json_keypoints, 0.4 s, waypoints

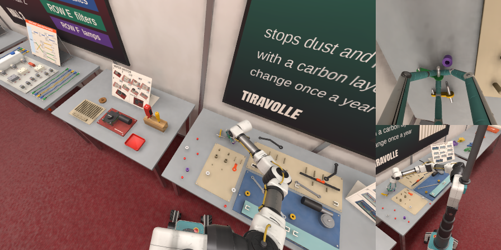R 743 -246 12, 28 9 -96, -53 84 -8, 11, tips 0 -8 198, 7 6 199, -16 10 198. Base. Camera 48 2 1179, 55 8 -83, 13 -99 0
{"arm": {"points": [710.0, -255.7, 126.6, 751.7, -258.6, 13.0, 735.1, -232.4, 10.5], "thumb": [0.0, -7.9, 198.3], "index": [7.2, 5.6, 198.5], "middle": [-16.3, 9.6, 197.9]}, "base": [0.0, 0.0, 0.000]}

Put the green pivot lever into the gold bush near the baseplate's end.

{"arm": {"points": [688.2, -256.8, 168.6, 722.8, -260.8, 53.3, 714.0, -242.3, 51.9], "thumb": [0.0, 3.4, 194.1], "index": [-7.7, -5.6, 191.4], "middle": [-0.9, 2.3, 192.9]}, "base": [0.1, -0.1, 0.000]}
